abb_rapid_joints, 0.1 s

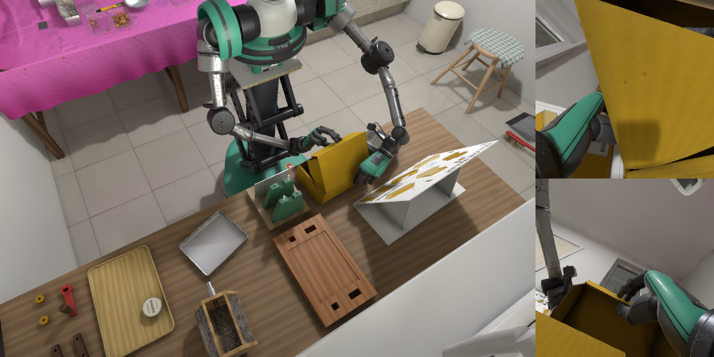R joints 32 19 -81 75 -120 -85 135, 458 35 960, 93 28 25, -26 -1 97, 10, tips 15 39 123, 25 63 127, 5 66 127, -10 43 56, -22 42 51. L joints 62 28 -69 56 119 -52 -76, 587 63 857, 7 -30 -95, -22 92 -31, 0, tips 14 -43 123, 22 -47 124, 5 -48 124, -10 -43 56, -22 -42 51. Torso joints 300. Base. Camera 969 -571 1883, -46 29 -84, 49 87 3
T_ROB_R: MoveAbsJ [32.2,18.5,-81.1,74.8,-120.2,-85.1,134.7], vmax, fine, tool0;
T_ROB_R: g_MoveTo 10.0;
T_ROB_R: Set_thumb [15.2,39.3,123.0];
T_ROB_R: Set_index [24.9,62.8,127.0];
T_ROB_R: Set_middle [5.1,65.7,126.7];
T_ROB_R: Set_ring [-10.2,42.6,56.2];
T_ROB_R: Set_little [-21.8,41.8,51.2];
T_ROB_L: MoveAbsJ [62.4,28.3,-69.4,56.2,119.0,-51.9,-76.0], vmax, fine, tool0;
T_ROB_L: g_MoveTo 0.0;
T_ROB_L: Set_thumb [13.5,-42.8,123.1];
T_ROB_L: Set_index [22.2,-46.8,124.4];
T_ROB_L: Set_middle [5.0,-48.1,124.2];
T_ROB_L: Set_ring [-10.1,-42.7,55.9];
T_ROB_L: Set_little [-22.1,-41.7,51.0];
Set_torso [299.6];
Set_base [0.0,0.0,0.0];

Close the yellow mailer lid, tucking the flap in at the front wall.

T_ROB_R: MoveAbsJ [32.2,18.6,-81.0,74.9,-119.8,-84.7,134.6], vmax, fine, tool0;
T_ROB_R: g_MoveTo 32.4;
T_ROB_R: Set_thumb [15.2,23.3,124.0];
T_ROB_R: Set_index [23.9,76.8,125.0];
T_ROB_R: Set_middle [6.1,76.7,124.7];
T_ROB_R: Set_ring [-10.2,40.6,62.2];
T_ROB_R: Set_little [-20.8,39.7,54.2];
T_ROB_L: MoveAbsJ [62.2,28.5,-69.5,56.8,118.9,-51.7,-75.9], vmax, fine, tool0;
T_ROB_L: Set_thumb [17.7,-61.1,115.5];
T_ROB_L: Set_index [20.6,-40.3,121.0];
T_ROB_L: Set_middle [5.0,-40.4,119.9];
T_ROB_L: Set_ring [-10.2,-42.9,55.7];
T_ROB_L: Set_little [-21.5,-41.3,50.6];
Set_base [-0.1,-0.2,0.0];
